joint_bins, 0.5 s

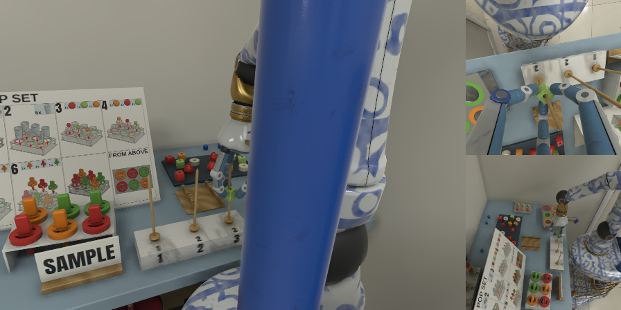R joints -4 -4 -14 132 10 58 -65, 331 -6 115, -7 18 -98, 64 76 9, 25, tips 0 -20 146, 19 10 146, -17 10 146. Torso joints 474. Base. Camera -178 248 438, 82 -41 -40, -43 -90 5

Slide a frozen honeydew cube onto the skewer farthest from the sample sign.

129 134 127 133 132 118 120 51 128 126 129 131 130 129 123 131 130 128 128 128 128
